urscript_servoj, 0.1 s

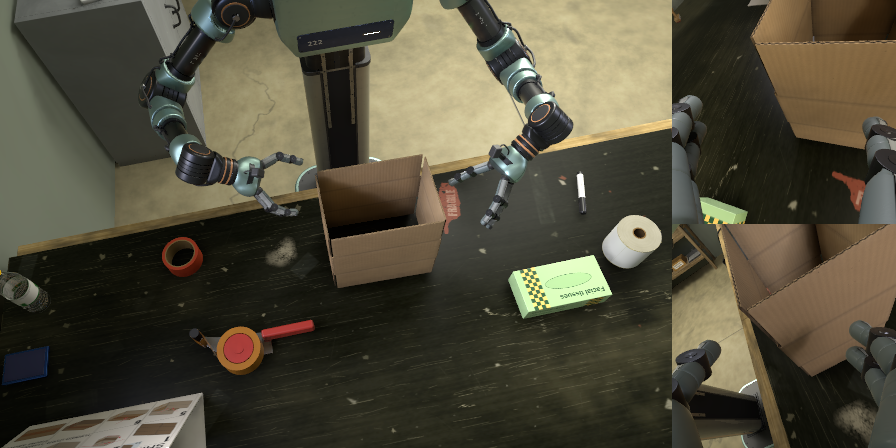R joints -1 47 118 100 -79 54, 412 -186 273, 8 83 -55, 89 -31 -34, 105, tips 0 -62 145, 12 61 147, -12 60 147. L joints 12 34 106 81 -80 22, 528 210 262, 33 -75 -58, -94 -22 -26, 126, tips 0 75 146, 12 -74 147, -12 -74 147. Torso joints 810. Base. Camera 1093 -150 1318, -47 4 -88, 18 98 -5
servoj([-0.0126, 0.8177, 2.0677, 1.7391, -1.3768, 0.9461]) # right
rq_move(42) # right
set_thumb([0.000, -0.062, 0.145]) # right
set_index([0.012, 0.061, 0.147]) # right
set_middle([-0.012, 0.060, 0.147]) # right
servoj([0.2065, 0.5983, 1.8518, 1.4154, -1.3990, 0.3796]) # left
rq_move(0) # left
set_thumb([0.000, 0.075, 0.146]) # left
set_index([0.012, -0.074, 0.147]) # left
set_middle([-0.012, -0.074, 0.147]) # left
set_torso([0.810])
set_base([0.000, 0.000, 0.0000])

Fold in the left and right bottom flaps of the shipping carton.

servoj([0.0202, 0.7004, 2.0910, 1.6400, -1.4470, 1.0015]) # right
set_middle([-0.012, 0.061, 0.147]) # right
servoj([0.2218, 0.5211, 1.8693, 1.3417, -1.4348, 0.4049]) # left
set_index([0.012, -0.073, 0.147]) # left
